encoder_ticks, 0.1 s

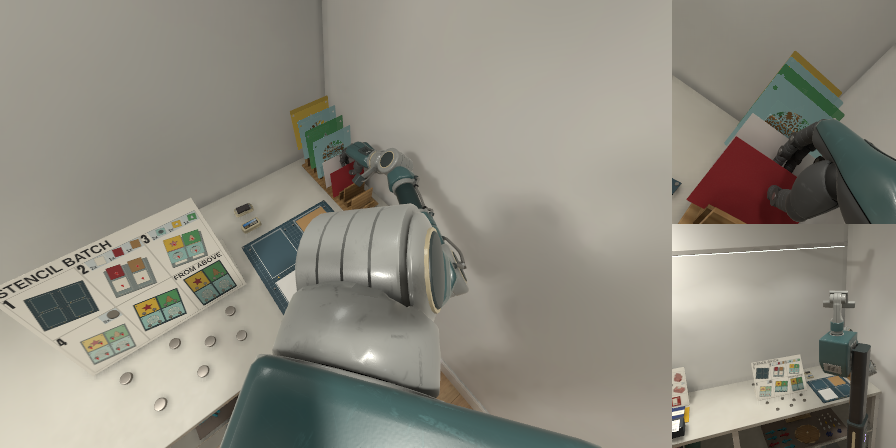R joints -27 22 70 77 73 -39 -49, 175 -717 135, 30 -26 -92, 70 -59 40, 20, tips 15 29 125, 23 64 125, 6 64 125, -10 41 66, -21 39 60. Torso joints 878. Base. Head -77 57. Camera 65 -75 786, 13 -53 -84, -97 -23 0
1744,2301,2842,2926,2884,1606,1488,20,15,29,125,23,64,125,6,64,125,-10,41,66,-21,39,60,878,0,0,2048,1176,2693

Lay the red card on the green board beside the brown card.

1744,2301,2842,2926,2884,1606,1488,13,15,35,125,23,59,125,6,59,125,-10,41,65,-21,39,60,878,0,0,2048,1176,2693
